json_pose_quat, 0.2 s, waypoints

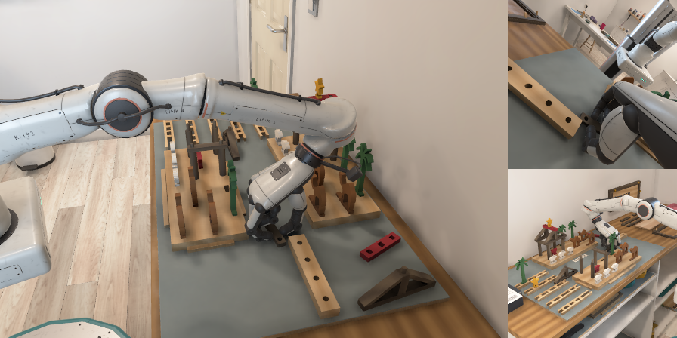R 637 -237 10, -2 1 -100, -99 14 2, 5, tips 25 46 153, 26 83 156, 9 62 98, -14 57 89, -30 56 79. Base. Camera 280 -807 630, 40 74 -54, 88 -48 -1
{"arm": {"position": [0.637, -0.237, 0.010], "rotation": [0.003, 0.655, -0.756, -0.009], "gripper": 0.005, "thumb": [0.025, 0.046, 0.153], "index": [0.026, 0.083, 0.156], "middle": [0.009, 0.062, 0.098], "ring": [-0.014, 0.057, 0.089], "little": [-0.030, 0.056, 0.079]}, "base": [0.000, 0.000, 0.000]}

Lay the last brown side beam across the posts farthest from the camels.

{"arm": {"gripper": 0.000, "thumb": [0.025, 0.052, 0.152], "index": [0.026, 0.079, 0.154], "middle": [0.009, 0.062, 0.094], "ring": [-0.014, 0.058, 0.085], "little": [-0.029, 0.057, 0.076]}}
